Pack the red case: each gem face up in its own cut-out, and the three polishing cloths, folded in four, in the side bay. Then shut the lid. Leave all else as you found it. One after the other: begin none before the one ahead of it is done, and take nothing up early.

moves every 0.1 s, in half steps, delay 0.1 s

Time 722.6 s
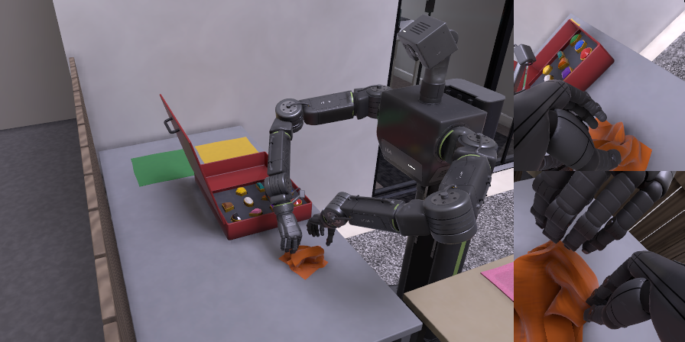C531 R525723508501600499532499405000t512530606i517541605m504544606r489538602l477540592e527651597 L549714505500600500534501406035t513484604i518437605m503437605r489436602l476435592e605643434

R483416477500508500500 L536490411500488500500e586494459
R487414472500508500500 L539492404500486500500e592494462
R489416471500508500500 L539494402500484500500e594496466
R492416469500508500500 L539494402500484500500e597500470
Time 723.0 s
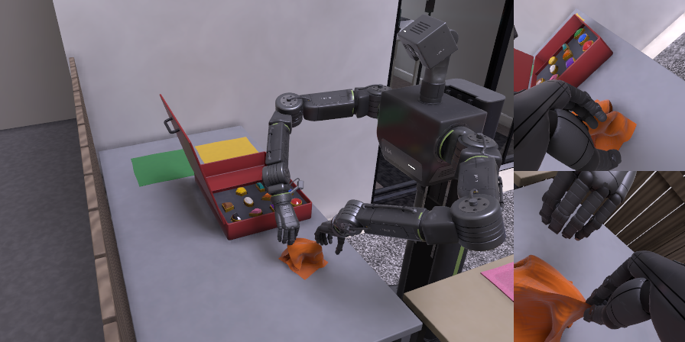C531 R522711504501600499528499404000t512530606i517541605m504544606r489538602l477540592e527644595 L554712492500600501540501408035t513484604i518437605m503437605r489436602l476435592e619642428

R495418466500508500500 L536496401499482498500e594500476
R498420464498508501500 L536498407499484498500e586500482
R503422463498508501500 L534500411499484498500
R503424460498510501500e507450470 L531500417499486498500
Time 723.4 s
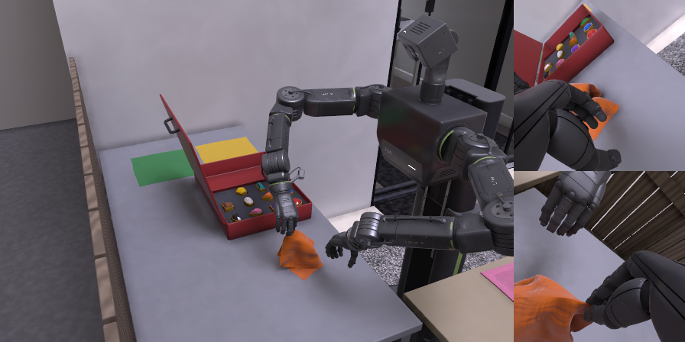C531 R521698499500600499524499403000t512530606i517541605m504544606r489538602l477540592e527638592 L560711477500600501548501412035t513484604i518437605m503437605r489436602l476435592e633643425

R507426455498510501500e509452466 L526500421500488500500
R510428450497510500500e511456457 L524500425500488500500
R514430445497510500500e514458455 L523502426498488501500
R517430438497512500500 L520502426497486500500
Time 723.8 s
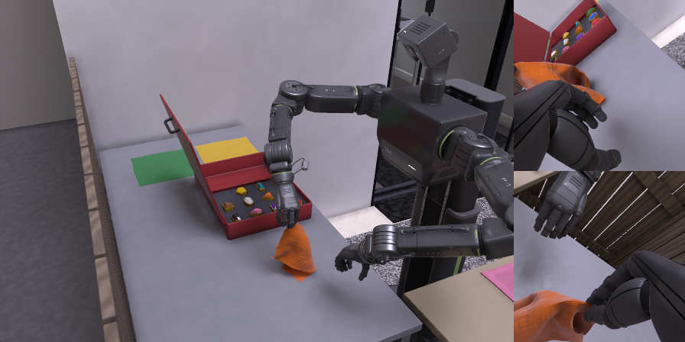C531 R522687492500600498519498402000t512530606i517541605m504544606r489538602l477540592e528631586 L564711464500600502554501416035t513484604i518437605m503437605r489436602l476435592e642643424

R519430434496512501500 L520500426497488500500
R522432429494512499500 L517500428499488498500
R524434425493512500500 L516500431500488500500
R527436423493512500500 L513502431500488500500
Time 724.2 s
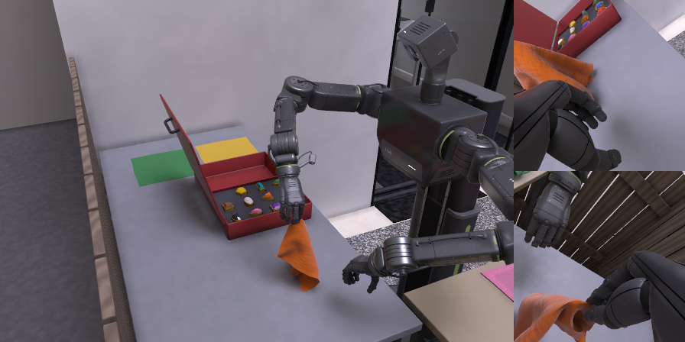C531 R525676481501600497513496401000t512530606i517541605m504544606r489538602l477540592e532625577 L566711453500600501559501419035t513484604i518437605m503437605r489436602l476435592e648644424

R531438417493514500500e535466430 L512500432500486500500
R534440415493514500500e540468423 L512500432500486500500
R534444415493514500500e543476426 L511500437498488501500
R527460438e531490445 L508502457
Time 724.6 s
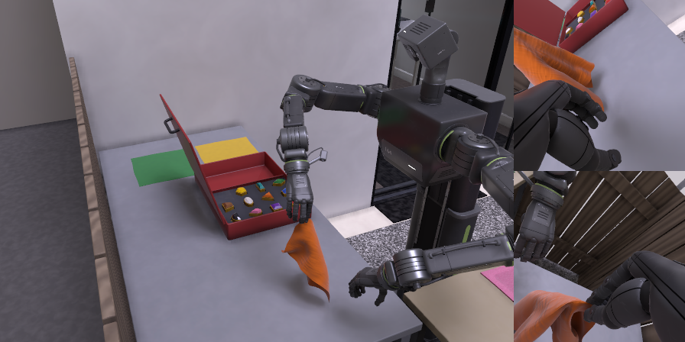C531 R528668470500600494507494400000t512530606i517541605m504544606r489538602l477540592e535622569 L568711443500600501564501423035t513484604i518437605m503437605r489436602l476435592e650644424

R518476464 L504502475
L501500492499498498500
R503498500497502500500
hold
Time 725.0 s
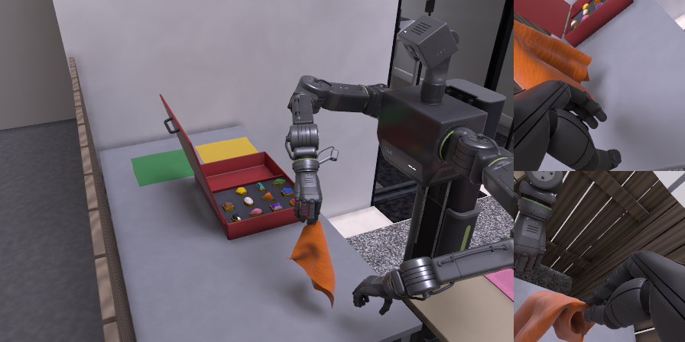C531 R532662462500600492503492400000t512530606i517541605m504544606r489538602l477540592e539620562 L568711437500600501567501425035t513484604i518437605m503437605r489436602l476435592e652644425

R501500502
hold
hold
L501500504
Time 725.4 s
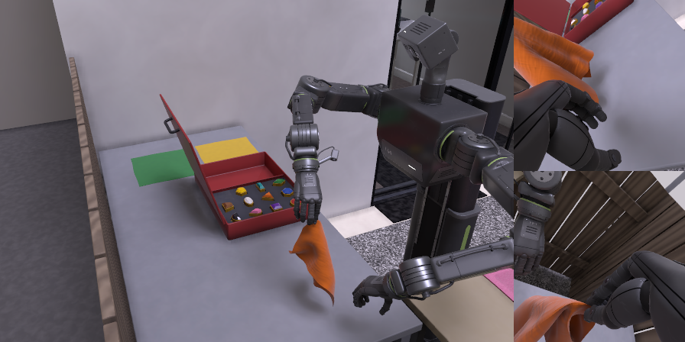C531 R532662462500600491503491400000t512530606i517541605m504544606r489538602l477540592e539620562 L569711437500600501567501426035t513484604i518437605m503437605r489436602l476435592e652644425

hold
hold
hold
hold
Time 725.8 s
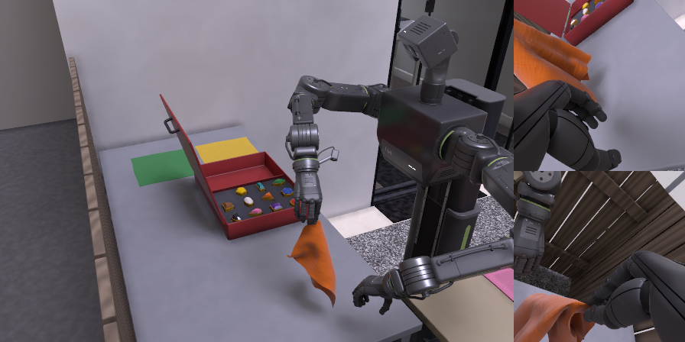C531 R532662462500600491503491400000t512530606i517541605m504544606r489538602l477540592e539620562 L568711438500600501567500426035t513484604i518437605m503437605r489436602l476435592e652644425

hold
hold
hold
hold
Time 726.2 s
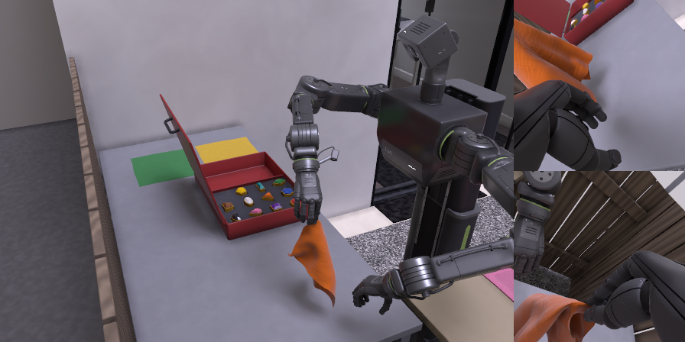C531 R532662462500600491503491400000t512530606i517541605m504544606r489538602l477540592e539620562 L568711438500600501567501426035t513484604i518437605m503437605r489436602l476435592e652644425

hold
hold
hold
hold
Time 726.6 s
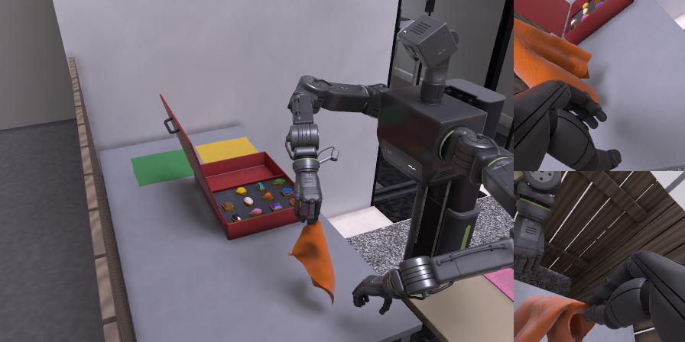C531 R532662462500600491503491400000t512530606i517541605m504544606r489538602l477540592e539620562 L568711438500600501567500426035t513484604i518437605m503437605r489436602l476435592e652644425

hold
hold
hold
hold
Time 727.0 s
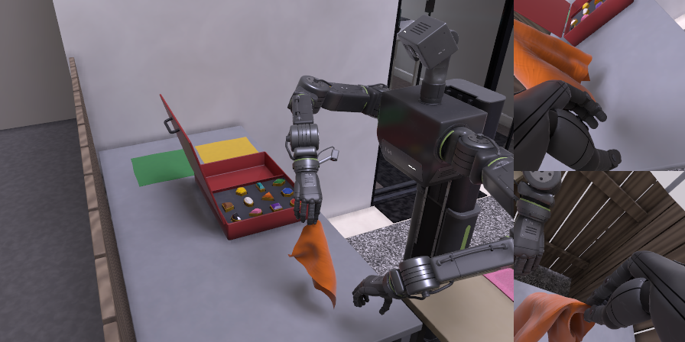C531 R532662462500600491503491400000t512530606i517541605m504544606r489538602l477540592e539620562 L568711438500600501567500426035t513484604i518437605m503437605r489436602l476435592e652644425

hold
hold
hold
hold
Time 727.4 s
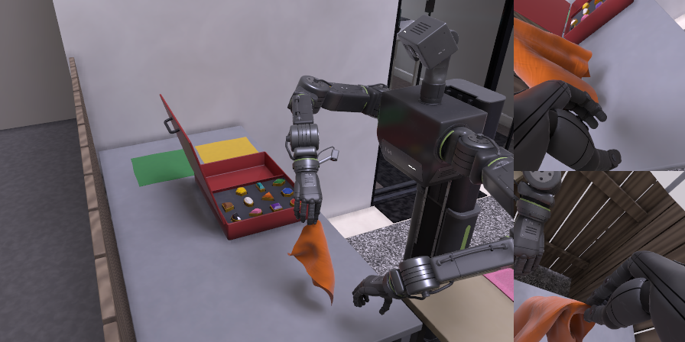C531 R532662462500600491503491400000t512530606i517541605m504544606r489538602l477540592e539620562 L568711438500600501567500426035t513484604i518437605m503437605r489436602l476435592e652644425

hold
hold
hold
hold
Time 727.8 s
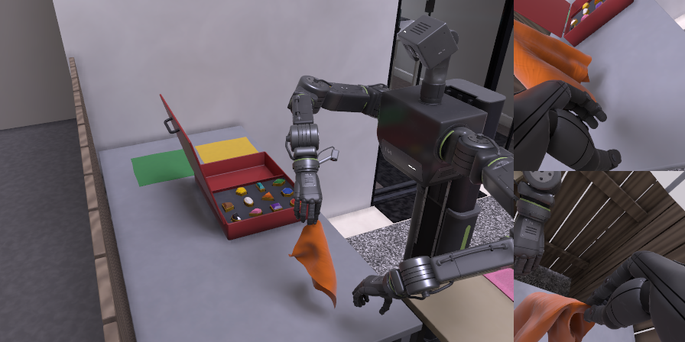C531 R532662462500600491503491400000t512530606i517541605m504544606r489538602l477540592e539620562 L568711438500600501567500426035t513484604i518437605m503437605r489436602l476435592e652644425

hold
hold
hold
hold
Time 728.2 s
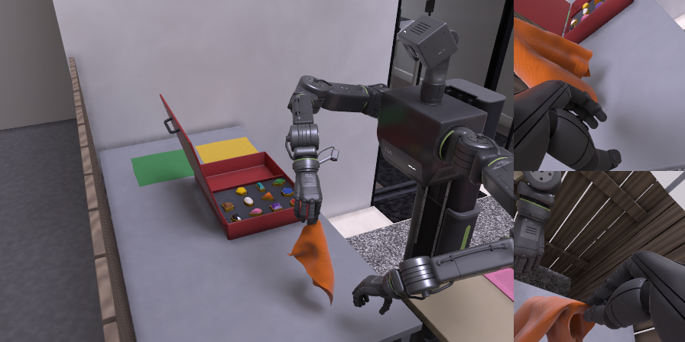C531 R532662462500600491503491400000t512530606i517541605m504544606r489538602l477540592e539620562 L568711438500600501567500426035t513484604i518437605m503437605r489436602l476435592e652644425

hold
hold
hold
hold
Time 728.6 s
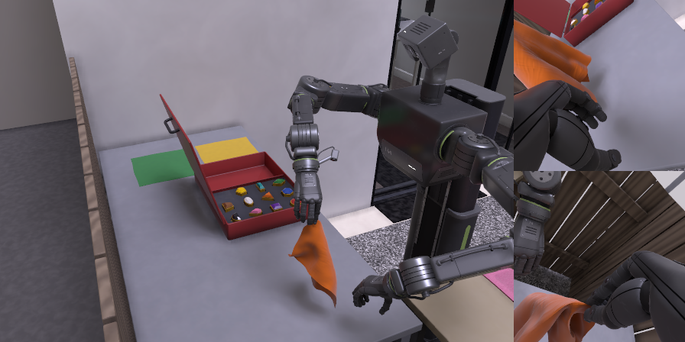C531 R532662462500600491503491400000t512530606i517541605m504544606r489538602l477540592e539620562 L568711438500600501567500426035t513484604i518437605m503437605r489436602l476435592e652644425

hold
hold
hold
hold
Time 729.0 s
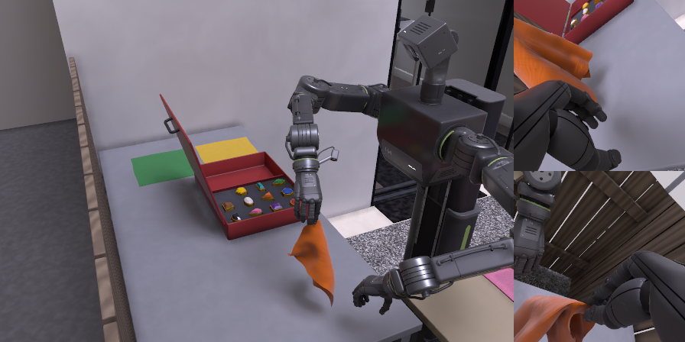C531 R532662462500600491503491400000t512530606i517541605m504544606r489538602l477540592e539620562 L568711438500600501567500426035t513484604i518437605m503437605r489436602l476435592e652644425

hold
hold
hold
hold
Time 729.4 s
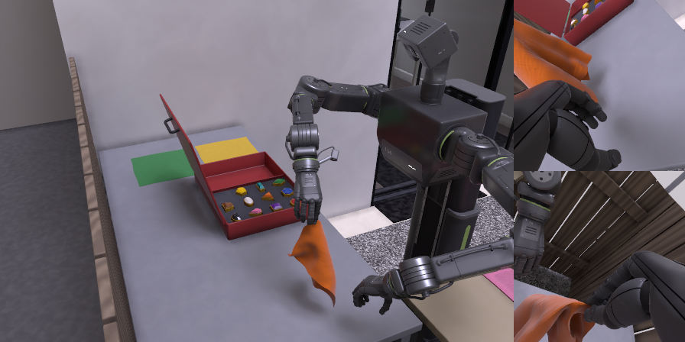C531 R532662462500600491503491400000t512530606i517541605m504544606r489538602l477540592e539620562 L568711438500600501567500426035t513484604i518437605m503437605r489436602l476435592e652644425

hold
hold
hold
hold
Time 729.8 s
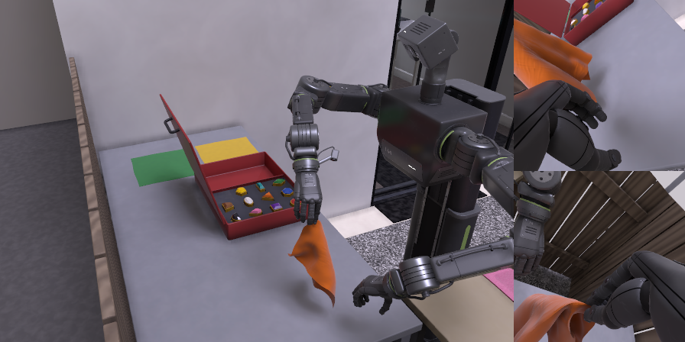C531 R532662462500600491503491400000t512530606i517541605m504544606r489538602l477540592e539620562 L568711438500600501567500426035t513484604i518437605m503437605r489436602l476435592e652644425

hold
hold
hold
hold
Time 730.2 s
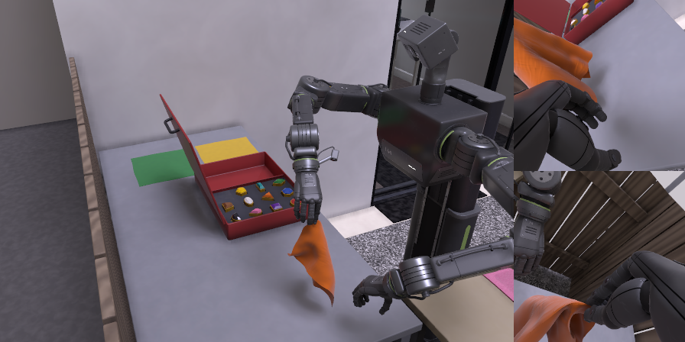C531 R532662462500600491503491400000t512530606i517541605m504544606r489538602l477540592e539620562 L568711438500600501567500426035t513484604i518437605m503437605r489436602l476435592e652644425

hold
hold
hold
hold
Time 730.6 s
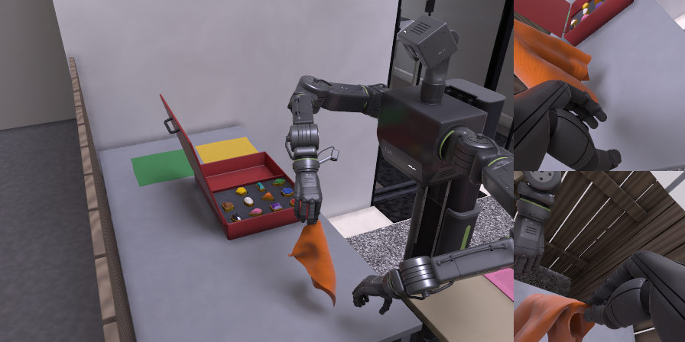C531 R532662462500600491503491400000t512530606i517541605m504544606r489538602l477540592e539620562 L568711438500600501567500426035t513484604i518437605m503437605r489436602l476435592e652644425

hold
hold
hold
hold
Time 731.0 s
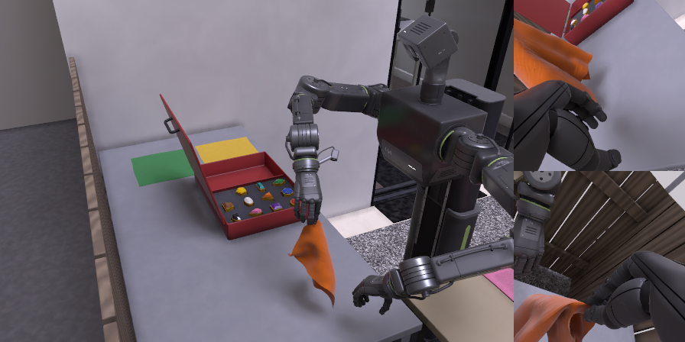C531 R532662462500600491503491400000t512530606i517541605m504544606r489538602l477540592e539620562 L568711438500600501567500426035t513484604i518437605m503437605r489436602l476435592e652644425

hold
hold
hold
hold
hold
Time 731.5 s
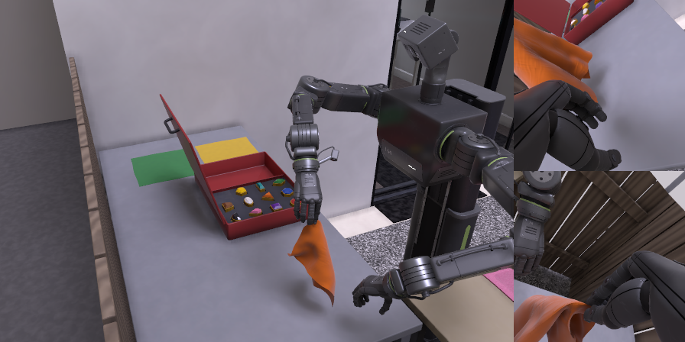C531 R532662462500600491503491400000t512530606i517541605m504544606r489538602l477540592e539620562 L568711438500600501567500426035t513484604i518437605m503437605r489436602l476435592e652644425

hold
hold
hold
hold
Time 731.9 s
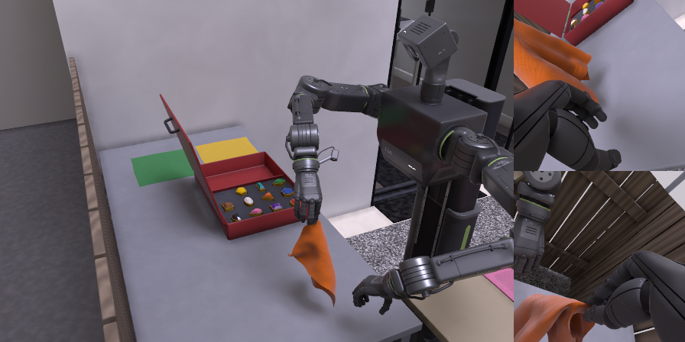C531 R532662462500600491503491400000t512530606i517541605m504544606r489538602l477540592e539620562 L568711438500600501567500426035t513484604i518437605m503437605r489436602l476435592e652644425

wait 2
R501500504500514500500
R501502504500528500500e503484508
R500502507500540500500e503480508
R500504507500546500500e504482505
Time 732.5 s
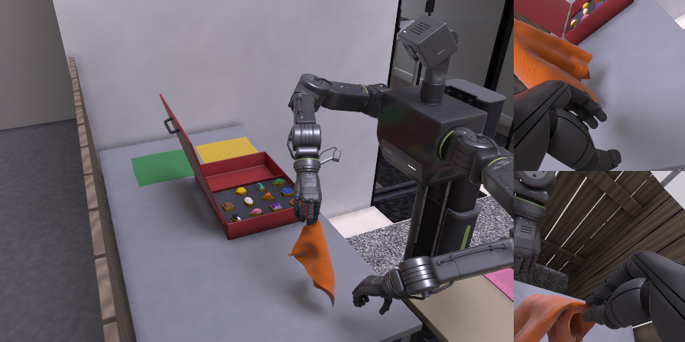C531 R531663462499600491492491401000t512530606i517541605m504544606r489538602l477540592e540619563 L568711438500600501567501426035t513484604i518437605m503437605r489436602l476435592e652644425

R500504507500548500500e506482501
R500504507500548500500e506486498
R500506507500546500500e506490495
R499506508498544501500e505496496
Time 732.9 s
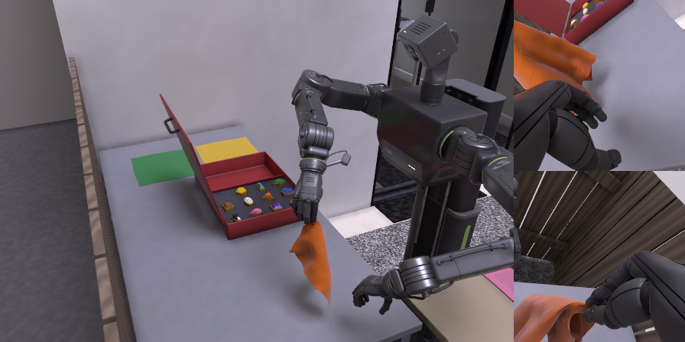C531 R531663463498600492468492406000t511530606i517541605m504544606r489538602l477540592e540616563 L568711438500600501567501426035t513484604i518437605m503437605r489436602l476435592e652644425

R500508510498544501500e502502493
R498508511498542501500e501508494
R498510514500542500500e498514491
R498512514500540500500e498518491
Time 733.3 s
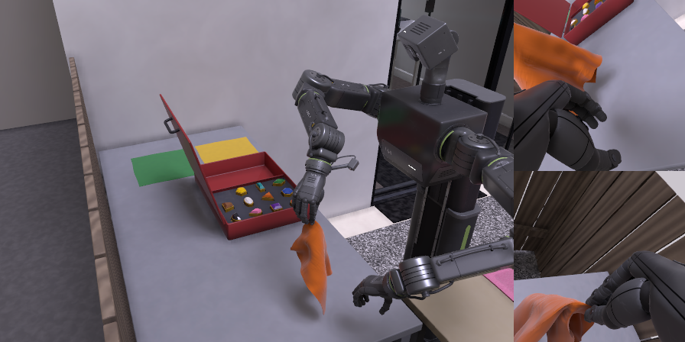C531 R531664464495600492447491415000t511530606i517541605m504544606r489538602l477540592e540617563 L568711438500600501567500426035t513484604i518437605m503437605r489436602l476435592e652644425

R496514518500540500500e496522491
R494520522500540500500e494526492
R491526529500540500500e490530497
R487534537502540499500e490528503
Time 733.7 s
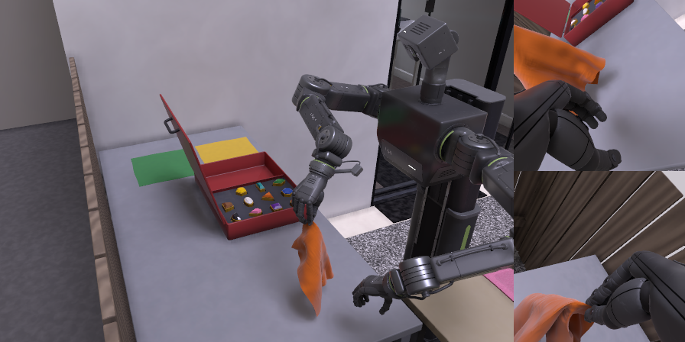C531 R530667466494600494431492428000t511530606i517541605m504544606r489538602l477540592e539621562 L568711438500600501567501426035t513484604i518437605m503437605r489436602l476435592e652644425

R484540542502538499500
R483544547502532499500
R483548547502526499500
R482548550502518499500
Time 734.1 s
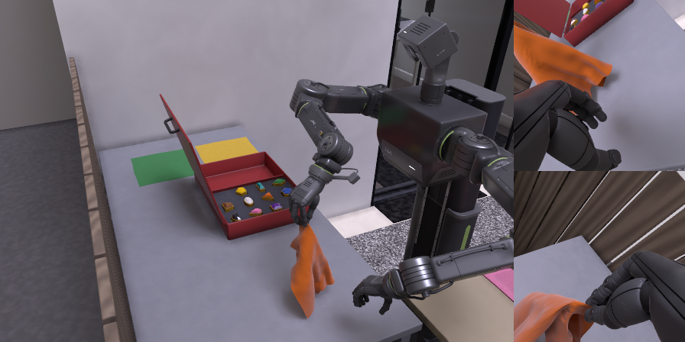C531 R527673473494600495419492442000t511531606i517541605m504544606r489538602l477540592e537624564 L568711438500600501567501426035t513484604i518437605m503437605r489436602l476435592e652644425

R481552551502514499500
R482554553502510499500
R480554554502508499500
R480558554503506498500e480520537
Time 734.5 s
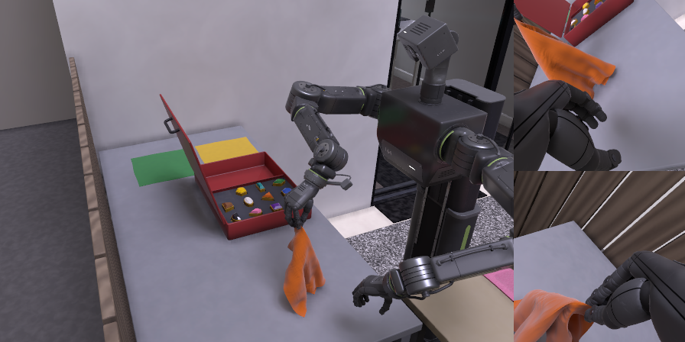C531 R524681480494600496415493447000t511531606i517541605m504544606r489538602l477540592e534627569 L568711438500600501567501426035t513484604i518437605m503437605r489436602l476435592e652644425

R480560557503506498500e481518539
R478560558502506499500e479530543
R479562560502506499500
R478564561
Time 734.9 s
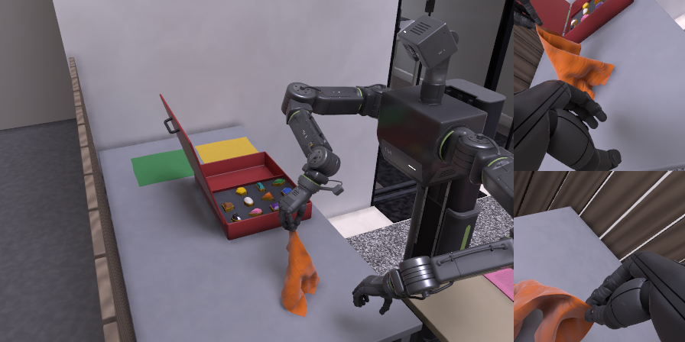C531 R521690488495600497414494450000t511531606i517541605m504544606r489538602l477540592e531631575 L569711438500600501567501426035t513484604i518437605m503437605r489436602l476435592e652644425

R478564561500504497500
R478564561500504497500
R478562561500504497500
R478562561502504499500
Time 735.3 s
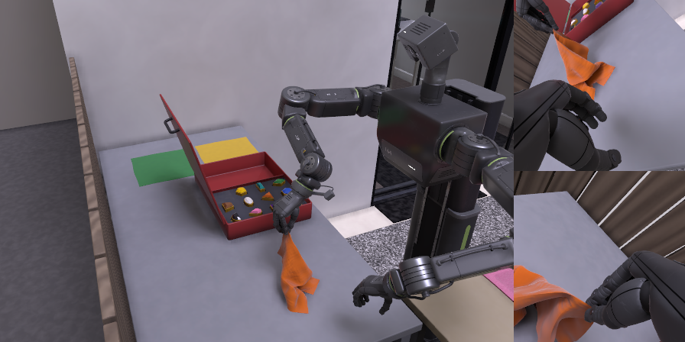C531 R517699497496600498412496452000t511531606i517541605m504544606r489538602l477540592e528637583 L568711438500600501567501426035t513484604i518437605m503437605r489436602l476435592e652644425

R478562561502504499500
R478562561e492526543
R476562562502504499500e493524545
R478560561e495520544
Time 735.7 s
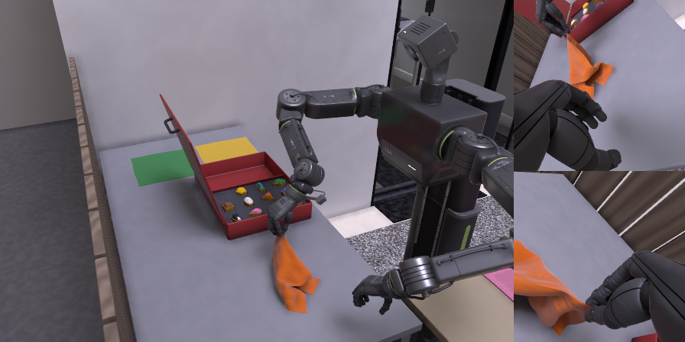C531 R513709506497600498412496453000t511531606i517541605m504544606r489538602l477540592e527641590 L568711438500600501567501426035t513484604i518437605m503437605r489436602l476435592e651644425

R476562562500502497500
R476558562500502497500
R476556562
R477552564502502499500
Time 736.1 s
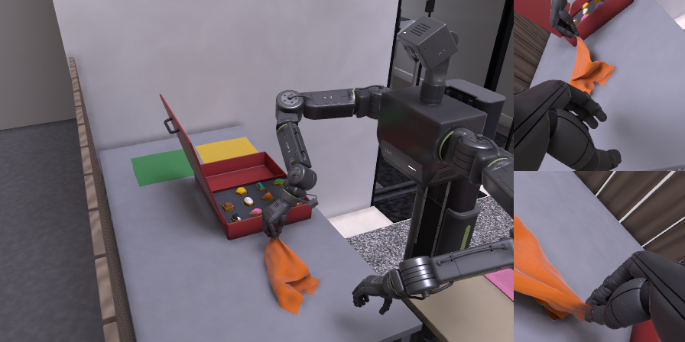C531 R510718515498600499411498454000t511531606i517541605m504544606r489538602l477540592e527645597 L568711438500600501567501426035t513484604i518437605m503437605r489436602l476435592e652645425

R477548564
R476542562502500499500
R478538561e504508549
R478534558e505508544
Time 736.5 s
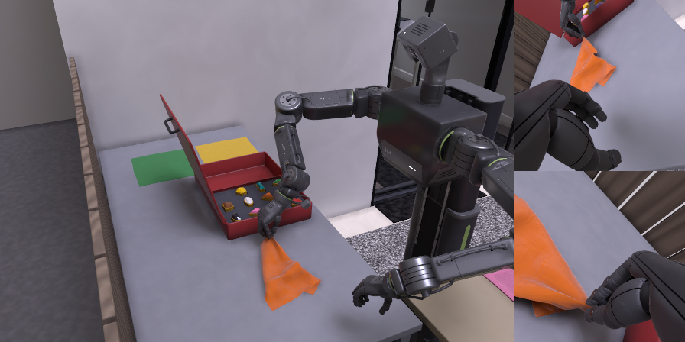C531 R506724525499600500411499455000t511531606i517541605m504544606r489538602l477540592e527649605 L568711438500600501567501426035t513484604i518437605m503437605r489436602l476435592e652645425

R485524543e504502532
hold
hold
hold
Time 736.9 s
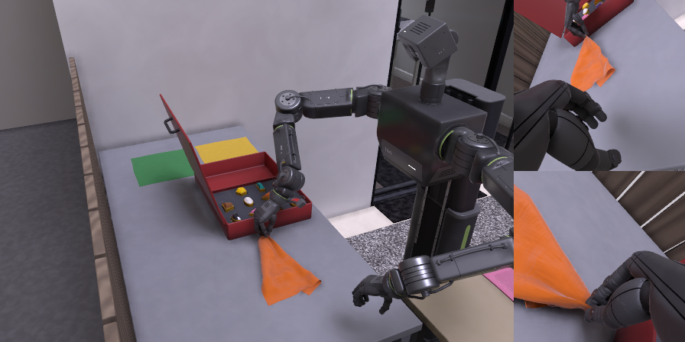C531 R504727530499600500411499454000t511531606i517541605m504544606r489538602l477540592e527649608 L568711438500600501567500426035t513484604i518437605m503437605r489436602l476435592e651644425

hold
L481500511500490503500
L461502518501482504500
L446502525501474504500
L441502528501470504500
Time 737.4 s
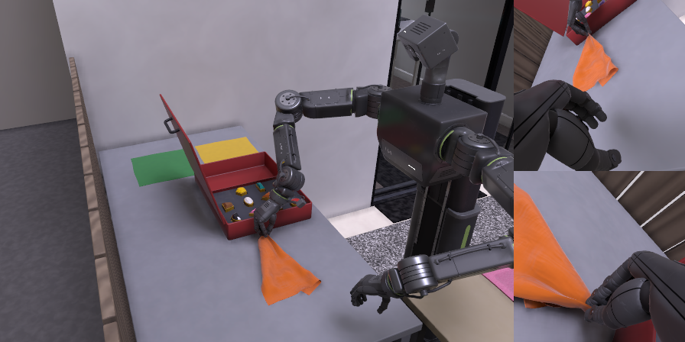C531 R504727530499600500411499455000t511531606i517541605m504544606r489538602l477540592e527649608 L565711439499600501571501429035t513484604i518437605m503437605r489436602l476435592e649644424

L440502529501468502500
L441504531501468502500
L444504532501468502500e456490498
L445506533501466504500e454488499
